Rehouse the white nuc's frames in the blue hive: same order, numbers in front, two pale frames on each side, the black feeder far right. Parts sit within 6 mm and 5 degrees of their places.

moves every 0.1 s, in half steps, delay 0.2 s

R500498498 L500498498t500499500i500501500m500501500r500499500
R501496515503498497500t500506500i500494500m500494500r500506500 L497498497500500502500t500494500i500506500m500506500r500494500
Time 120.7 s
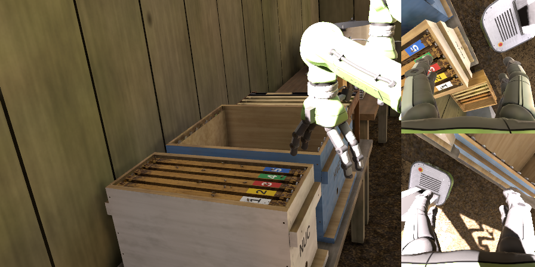C519 R611584522491600503493497600126t518426647i518574647m482574647r482426647e650551458 L559599460502599510558507419126t518574647i518426647m482426647r482574647e598554390

R501494541506496493500t500512500i500489500m500489500r500511500e485488531 L488496497501500506500t500488500i500512500m500512500r500488500e500502500
R503492568509494486500t500511500i500489500m500489500r500511500 L472492496499502512500t500489500i500511500m500511500r500489500e498502500
R509490588513492480500t500509499i500490499m500490499r500510499 L454488494500504518500t500491500i500511500m500511500r500489500e498498502
R518488596518488475500t500506500i500489500m500489500r500511500 L436486492499504524500t500494500i500511500m500511500r500489500
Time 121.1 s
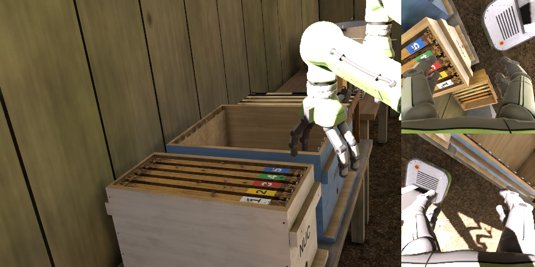C519 R611583528494600505491495599114t518435647i518565647m482565647r482435647e648550460 L558598459499599510557509419113t518565647i518435647m482435647r482565647e598555390

R524484595520486474500t500505500i500489500m500489500r500511500 L421484489499504533500t500495500i500511500m500511500r500489500
R525482590523486472500t500505500i500488500m500488500r500512500 L411482485498504536500t500495500i500511500m500511500r500489500
R527480584523486472500t500507500i500489500m500489500r500511500 L410480480498506538500t500493500i500511500m500511500r500489500
R528480578523484472500t500508500i500489500m500489500r500511500 L408478480495506540500t500492500i500511500m500511500r500489500
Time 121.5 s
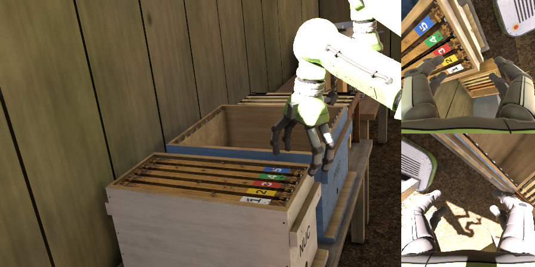C519 R615581548510598516481486597092t518444647i518552647m482552647r482448647e642548473 L543595458481598510552518417091t518556647i518449647m482449647r482551647e597554390

R527480573523484472500t500508500i500488500m500488500r500512500 L411478478493506539500t500492500i500511500m500511500r500488500
R524480569523482472500t500509500i500488500m500488500r500512500 L413476479493506539500t500491500i500512500m500512500r500488500
R522478566523482472500t500509500i500488500m500488500r500512500 L417476478491506539500t500491500i500512500m500512500r500488500
R521478562521482472500t500509500i500488500m500488500r500512500 L421474478491506539500t500492500i500512500m500512500r500488500
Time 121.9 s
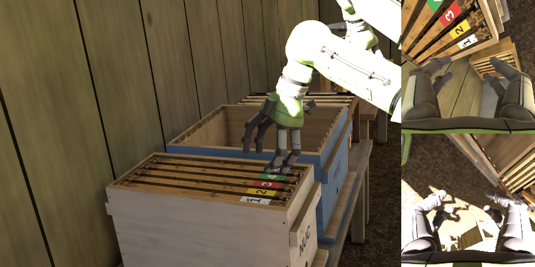C519 R620577565526591532467477592068t518454647i518538647m482538647r482462647e638548480 L523591454457590507542527414068t518546647i518462647m482462647r482538647e596555390

R520478560521482472500t500511500i500488500m500488500r500512500 L423474477489508539500t500489500i500512500m500512500r500488500
R516478557521482472500t500512500i500494500m500494500r500506500 L426472475489508539500t500488500i500506500m500506500r500494500
R513476554520482474500t500512500i500495500m500495500r500505500 L432472475487508538500t500487500i500505500m500505500r500495500
R512478550520482474500t500506500 L436472476487506538500t500497499i500503499m500503499r500497499
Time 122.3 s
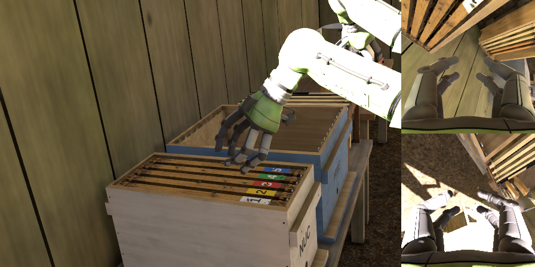C519 R625573579538579548451473583041t518467647i518524647m482524647r482476647e635549484 L506586450435576504530531410041t518534647i518476647m482476647r482523647e596555390

R508476547521482472500t500508498i500486496m500486496r500514496 L440470476486506538500t500492497i500515495m500515495r500485495
R505478544521482472500t500503500i500499500m500499500r500501500 L444470477486508538500t500496500i500501500m500501500r500499500
R501476541519482471500t500506499i500494498m500494498r500506498 L447470478484508537500r500503501
R498476538518482473500t500501501i500506502m500506502r500494502 L451472479484508535500t500501500i500497501m500497501r500504501
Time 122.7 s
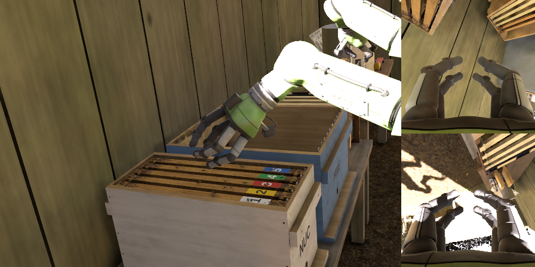C519 R626568590545564563436474572021t518478646i518515645m482515645r482485645e634550486 L492579445418557501518528406022t518523645i518485645m482485645r482514645e595556388

R494476538518480473500i500505501m500505501r500495501 L455470480482506533500t500499501i500497501m500497501r500503501
R490478535518480473500 L465474482483506529500t500499500
R487478532519480471500 L474478486486506526500
R484476527519482471500 L484484488489504520500t500499500i500499500m500499500
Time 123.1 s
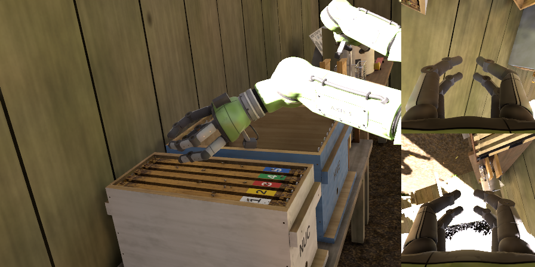C519 R626563599546547575423479560024t518480647i518519647m482519647r482481647e634551486 L482573441407536500507519402025t518522647i518481646m482481646r482519646e595557387

R480476524516482473500 L489488494493502513500
R477478522516482473500 L495492495496500507500
R475478519516482473500
R476480515515482477500
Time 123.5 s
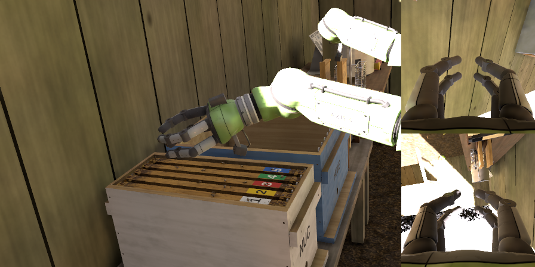C519 R622558606543528586413489548025t518479647i518521647m482521647r482479647e633553486 L478570440403525500503512401025t518520647i518480647m482480647r482520647e595558387

R477484511513484480500
R482488506509490486500
R489490502506494491500
R496494499503496495500
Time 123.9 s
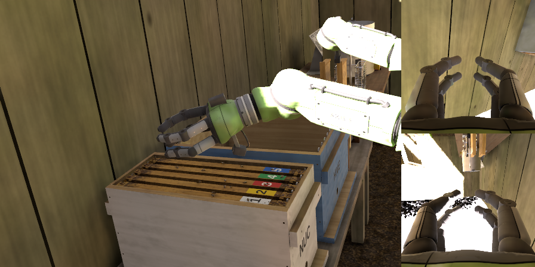C519 R616554609537513592407500537025t518479647i518521647m482521647r482479647e633554486 L478570440403524500503512401025t518520647i518480647m482480647r482520647e595558387

hold
hold
R500498498
hold
hold
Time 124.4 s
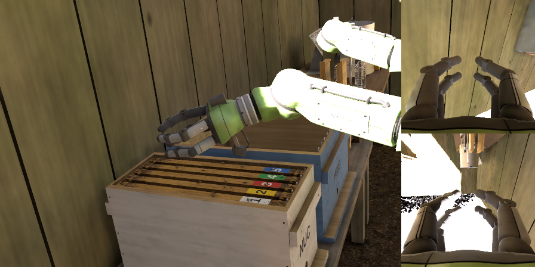C519 R615553610535510593406502535025t518479647i518521647m482521647r482479647e633554486 L478570440403524500503512401025t518520647i518480647m482480647r482520647e595558387

L501498496
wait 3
L501496496500502502500
L497488497497504503500
L490474500492506508500
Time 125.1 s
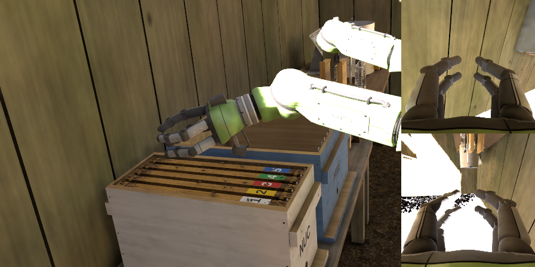C519 R615553610535510593406502535025t518479647i518521647m482521647r482479647e633554486 L478569439403524500503512401025t518520647i518480647m482480647r482520647e596558387

L483454502488508518500
L478436505480512524500
L476420509475516531500
L477406511468520536500
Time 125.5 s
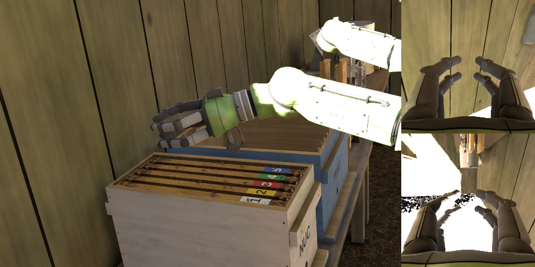C519 R615553610535510593406502535025t518479647i518521647m482521647r482479647e633554486 L476563440401516504497505400025t518520647i518480647m482480647r482520647e595558386

L481398514460522540500
L487392520453522545500
L494390525448524550500
L502396529440526550500
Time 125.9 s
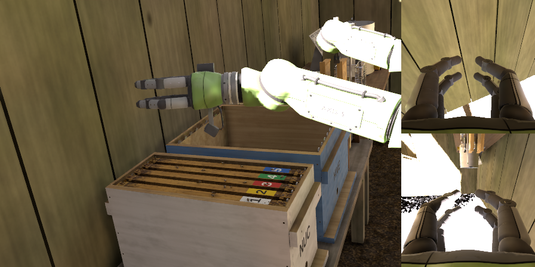C519 R615553610535510593406502535025t518479647i518521647m482521647r482479647e633554486 L471543444402493517485478404025t518520647i518480647m482480647r482520647e593557386

L509406533433526551500
L517420534427524552500
Re500502502 L523440534423524551500e492454492
L527462528418522547500
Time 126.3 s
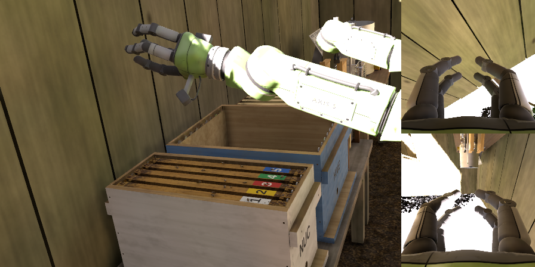C519 R615553610535510593406502535025t518479647i518521647m482521647r482479647e633554486 L471522451413473541486434427025t518520647i518480647m482480647r482520647e591555386

L523492524409522543500
L518512510407520541500
L515528495412518536500
L513540480413518530500
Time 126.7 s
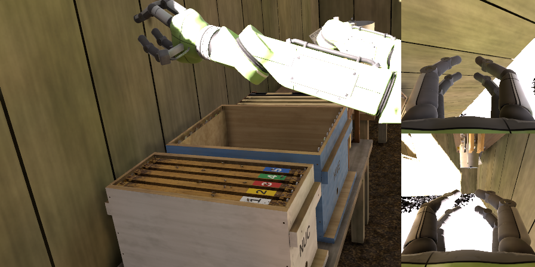C519 R615553610535510593406502535025t518479647i518521647m482521647r482479647e633554486 L476516458429481568505403478025t518520647i518480647m482480647r482520647e589546384

L510550463415516522500
L510554447418514517500
L508554436426512512500
L505552429430510509500
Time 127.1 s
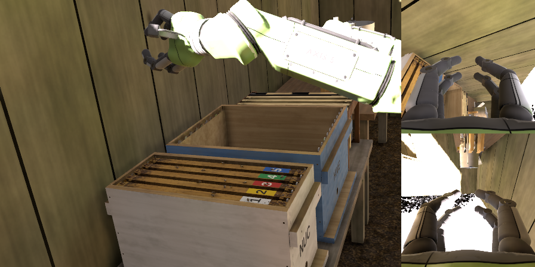C519 R615553610535510593406502535025t518479647i518521647m482521647r482479647e633554486 L479526453439513578526410535025t518520647i518480647m482480647r482520647e587543382

L504546425438508505500
L506538428446508502500
L506530434455506500500
L508524444464504498500
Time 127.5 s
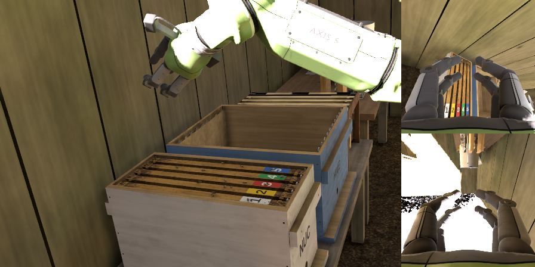C519 R615553610535510593406502535025t518479647i518521647m482521647r482479647e633554486 L480537439442545568534437570025t518520647i518480647m482480647r482520647e586540381

L508514457474502498500
L504508472484502499500
hold
L501500496498500500500
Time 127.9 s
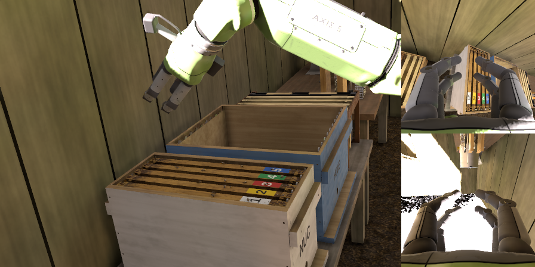C519 R615553610535510593406502535025t518479647i518521647m482521647r482479647e633554486 L481542428444560557536455582025t518520647i518480647m482480647r482520647e585538380

hold
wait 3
L502498498
R496492499502498498500
R485478501504492493500
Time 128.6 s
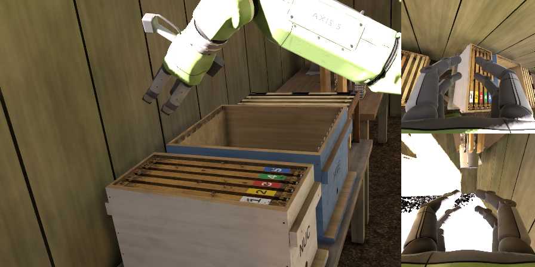C519 R615553610535510593406502535025t518479647i518521647m482521647r482479647e633554486 L481543427445561556536456583025t518520647i518480647m482480647r482520647e585537380

R471462504508486483500
R454448506513480476500
R436434504517474471500e496490499 Le498502500
R418420498520468464500
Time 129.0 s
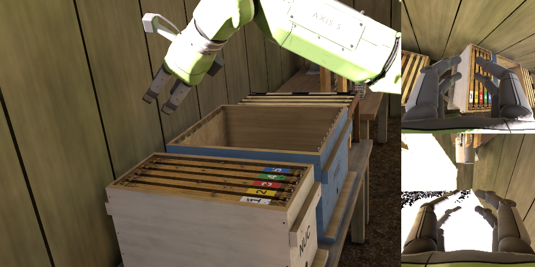C519 R610548611529504596405508529025t518479647i518521647m482521647r482479647e633554486 L481543427445561556536456582025t518520647i518480647m482480647r482520647e585537380

R402412491524462456500
R386410479530458449500
R370406465533456444500
R358412448536452438500
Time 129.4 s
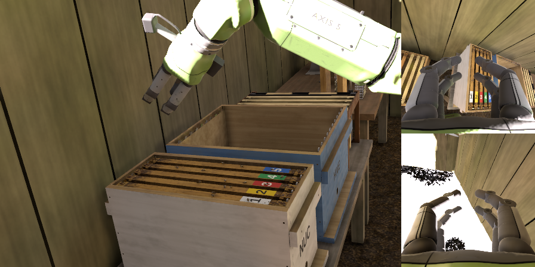C519 R591532610505484599406532509025t518479647i518521647m482521647r482479647e632552485 L481543427444561556536456582025t518520647i518480647m482480647r482520647e585537380

R350420430539450435500
R345434413542450429500
R349452397543450427500
R357472385545450426500
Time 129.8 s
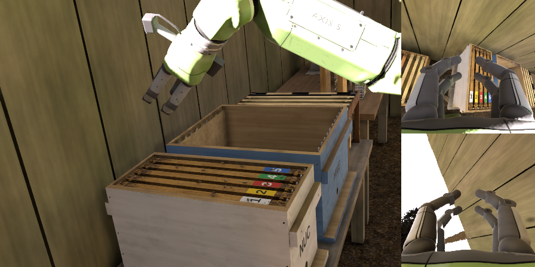C519 R560514599463468587428569495025t518479647i518521647m482521647r482479647e631551485 L481543427444561556536456583025t518520647i518480647m482480647r482520647e585537380

R372490375547452424500e497470493
R389512373547452424500e495484495 Le496506501
R408534379545456424500e495482497 Le502498498
R429542386545458428500
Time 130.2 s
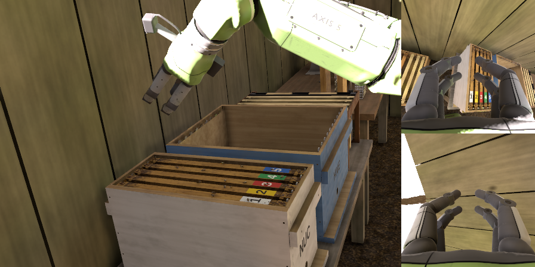C519 R531510574422475558473596506025t518479647i518521647m482521647r482479647e631543483 L481543427444561556536456582025t518520647i518480647m482480647r482520647e585538380

R449552395544460430500
R472556406541462433500
R489556418538466439500
R502554433534470446500
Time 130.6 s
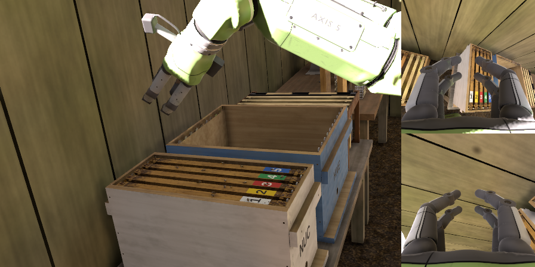C519 R517520551405505530516592535025t518479647i518521647m482521647r482479647e630540481 L481543427445561556536456582025t518520647i518480647m482480647r482520647e585538380

R510548447529472451500
R515542458526476459500
R519532471520482465500
R519524480516486473500
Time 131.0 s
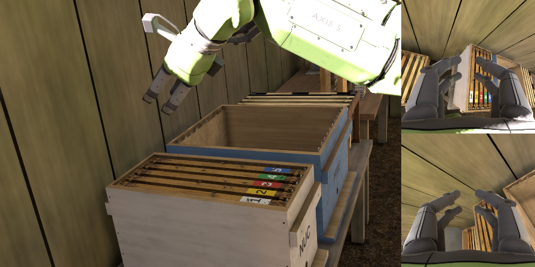C519 R517532538408535515537571560025t518479647i518521647m482521647r482479647e630537480 L481543427444561557536456582025t518520647i518480647m482480647r482520647e585538380

R516514485511490480500
R510508492506494489500
R505502497
hold
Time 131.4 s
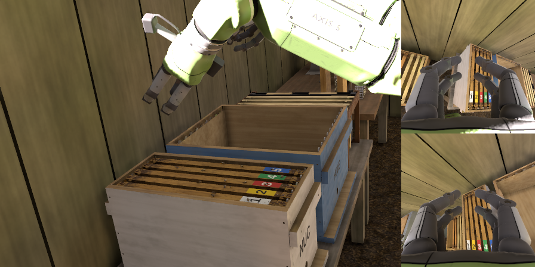C519 R520537534414549512542557570025t518479647i518521647m482521647r482479647e629535480 L481543427445561557536456582025t518520647i518480647m482480647r482520647e585538380

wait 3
R502498498
R503496497
hold
R502498498
hold
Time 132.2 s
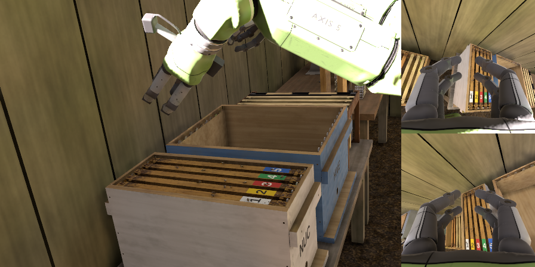C519 R520537533414550512542556571025t518479647i518521647m482521647r482479647e629535480 L481543427445561557536456582025t518520647i518480647m482480647r482520647e585538380

hold
R504500499500500498500 L503500497
R507502497503500497500 L502500492496500501500
R510506494506496491500 L504502482490500500500
R514508491509494486500 L505504470486500499500
R521510488513492480500 L508506457480502498500
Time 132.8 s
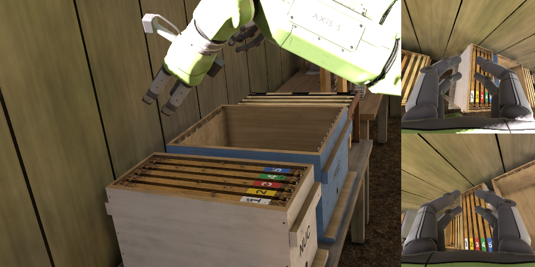C519 R521538533415551512543555572025t518479647i518521647m482521647r482479647e629535480 L481543426444562555536458583025t518520647i518480647m482480647r482520647e585538380

R527514488516490475500 L508508446472502498500
R533516489517488471500 L512508437468502497500
R535514489517486469500 L515508430466502495500
R539514492517486469500 L518506428467502493500
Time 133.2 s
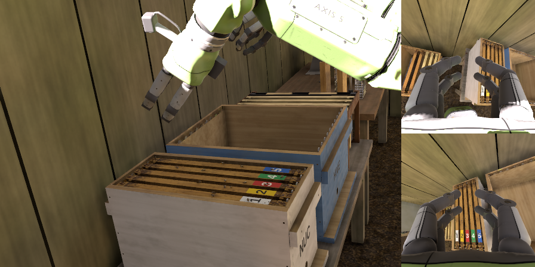C519 R526541531423562512546541579025t518479647i518521647m482521647r482479647e629533479 L482545417446571545536471589025t518520647i518480647m482480647r482520647e584536379

R543514493517486469500 L517508430467502493500
R544516495517488469500 L518508438471502494500
R544514495517488469500 L517506449475502492500
R542512497515488470500e494496501 L515504460483502494500
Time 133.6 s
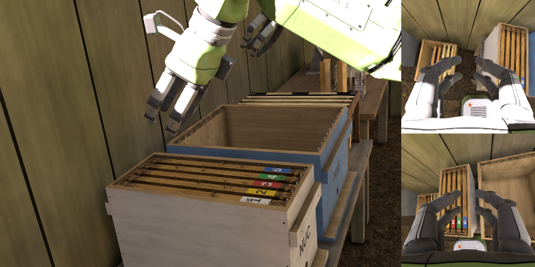C519 R534545530437576514544520587025t518479647i518521647m482521647r482479647e629531479 L486547402450582529537490592025t518520647i518480647m482480647r482520647e584534378

R537510498511490476500e494500501 L510502474489502495500
R529508500508494481500 L507500487
R518504500505496487500
R510502500
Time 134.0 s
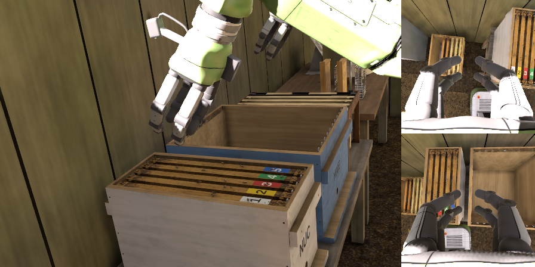C519 R542548529450585518540503592025t518479647i518521647m482521647r482479647e629530478 L488548395454586520538499592025t518520647i518480647m482480647r482520647e584533377

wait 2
L502500498
hold
R502500498
R502512498e500512500 L502510500e500508500
R502528500e500526500 L502526500e502524500
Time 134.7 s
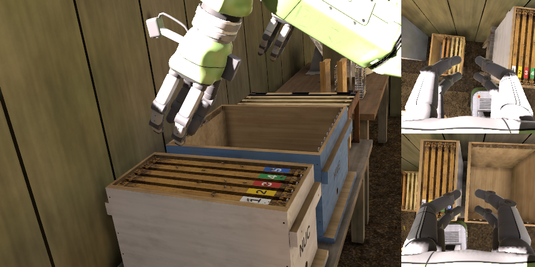C519 R544548530454587519539500592025t518479647i518521647m482521647r482479647e629529478 L489548394454586520538499592025t518520647i518480647m482480647r482520647e584533377

R502542500e500538500 L502542500e502538500
R502544500e500542498 L502544500e502542500
R502540498e500540500 L502540498e500540500
R502524498e498534502 L502526498e496534501
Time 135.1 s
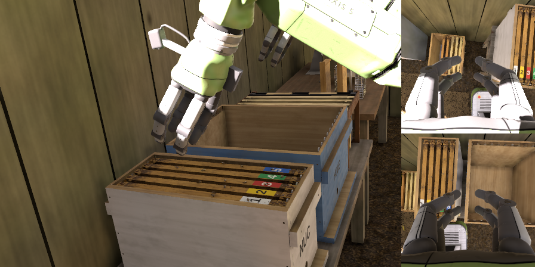C519 R544553530454587519539500592025t518479647i518521647m482521647r482479647e629534478 L488553395454586520538499592025t518520647i518480647m482480647r482520647e585537377

hold
hold
hold
hold
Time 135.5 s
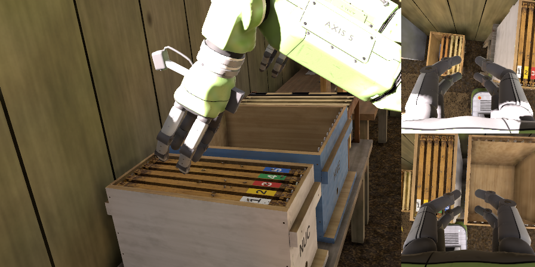C519 R544559530454587519539500592025t518479647i518521647m482521647r482479647e629541478 L488560395454586520538499592025t518520647i518480647m482480647r482520647e584544377

hold
B500499500
B501494499
B503486499
B506477498
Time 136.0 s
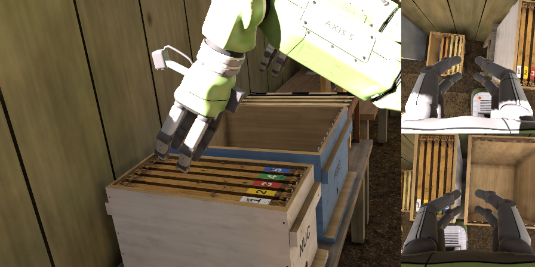C519 R544559530454587519539500592025t518479647i518521647m482521647r482479647e629540478 L489559395454586520538499592025t518520647i518480647m482480647r482520647e584543378

R504502509500500500500 L504496509498500502500 B507469497
B509461496
B510454495
L504498501 B512449495
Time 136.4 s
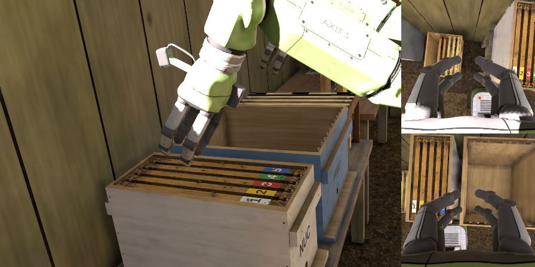C519 R546559538454587520539500592025t518479647i518521647m482521647r482479647e630540487 L490559403454586520539499592025t518520647i518480647m482480647r482520647e585543386

B512444494
B513440494
B514435493
B515433493
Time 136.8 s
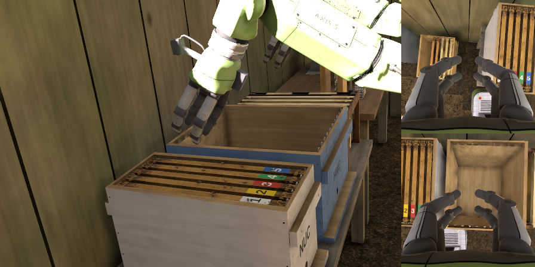C519 R551559561454587520541500591025t518479647i518521647m482521647r482479647e635540508 L493559426454586520540500592025t518520647i518480647m482480647r482520647e589544408

B516431493
B516431493
B515431493
B515433493
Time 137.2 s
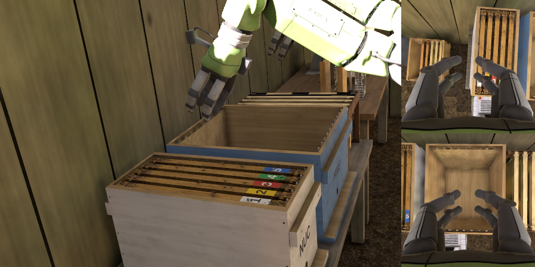C519 R559559590455587521542500591025t518479647i518521647m482521647r482479647e642540535 L498559457454586521542500591025t518520647i518480647m482480647r482520647e594544436

B514435494
B514439494
B512443494
B512449494
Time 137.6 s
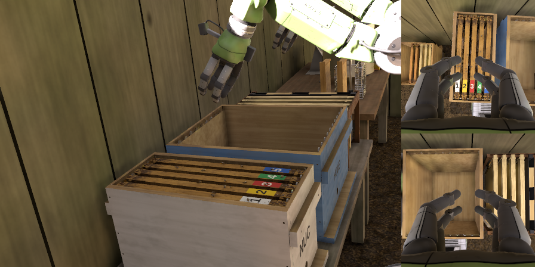C519 R568559620455587522544500590025t518479647i518521647m482521647r482479647e649540563 L504559488454586522543500590025t518520647i518480647m482480647r482520647e599544465

B510454495
B509461496
R499498494 B507468497
B506476498
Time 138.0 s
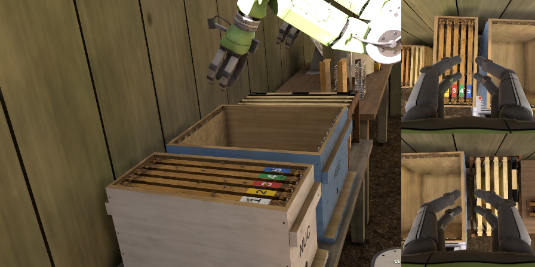C519 R575559644456587522545500589025t518479647i518521647m482521647r482479647e656540585 L510559513455586522545500589025t518520647i518480647m482480647r482520647e604544488

B504484499
hold
hold
hold
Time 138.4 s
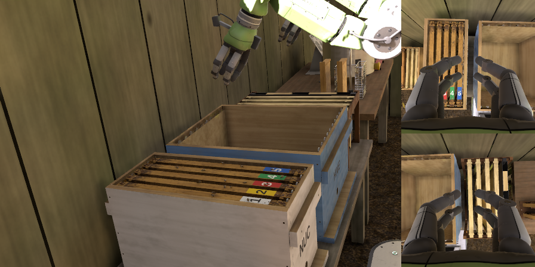C519 R578559655456587523546500589025t518479647i518521647m482521647r482479647e659541596 L512559525455586523546500589025t518520647i518480647m482480647r482520647e606544499

hold
hold
hold
L500506500498500498500
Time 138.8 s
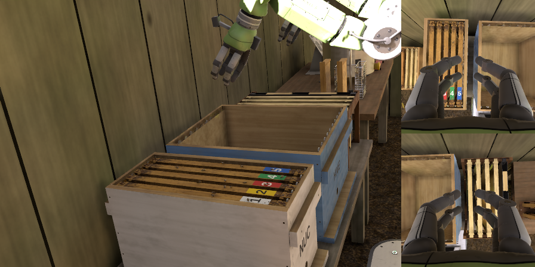C519 R578559654456587523546500589025t518479647i518521647m482521647r482479647e659541596 L512559524455586523545500589025t518520647i518480647m482480647r482520647e606544499

L495518493495500493500
L485538482493500486500
L477554474490500481500
L470572469487500475500
